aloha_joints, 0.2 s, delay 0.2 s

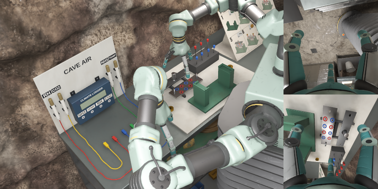R joints 105 44 -111 97 -109 94 -115, 517 -253 167, 0 0 -100, 75 -66 0, 142, tips 0 -82 147, 71 41 147, -71 41 147. L joints 121 64 -86 127 -110 135 -73, 325 300 345, 0 0 -100, 0 -100 0, 142, tips 0 82 147, 71 -41 147, -71 -41 147. Torso joints 427. Base. Camera -70 863 1159, 45 -59 -67, -86 -50 -14
[2.114, 1.124, -1.503, 2.221, -1.911, 2.357, -1.266, 1.00, 0.000, 0.082, 0.147, 0.071, -0.041, 0.147, -0.071, -0.041, 0.147, 1.832, 0.761, -1.931, 1.702, -1.896, 1.636, -2.016, 1.00, 0.000, -0.082, 0.147, 0.071, 0.041, 0.147, -0.071, 0.041, 0.147, 0.427, 0.000, 0.000, 0.000]

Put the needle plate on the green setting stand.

[2.114, 1.124, -1.502, 2.221, -1.911, 2.357, -1.266, 1.00, 0.000, 0.082, 0.147, 0.071, -0.041, 0.147, -0.071, -0.041, 0.147, 1.762, 0.753, -1.968, 1.685, -1.909, 1.529, -2.340, 1.00, 0.000, -0.082, 0.147, 0.071, 0.041, 0.147, -0.071, 0.041, 0.147, 0.427, 0.000, 0.000, 0.001]
